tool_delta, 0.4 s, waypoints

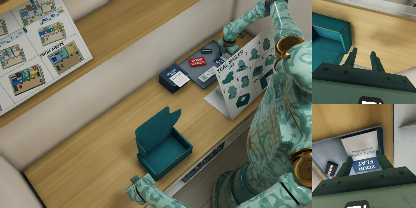R 336 1339 1216, 1 100 0, 66 -1 -75, 70. L -132 1241 452, -19 87 45, -80 13 -58, 40. Base. Camera 1365, -4 83 56, 100 5 0

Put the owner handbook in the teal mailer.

R500490502 L500500500500500499500 B500500500
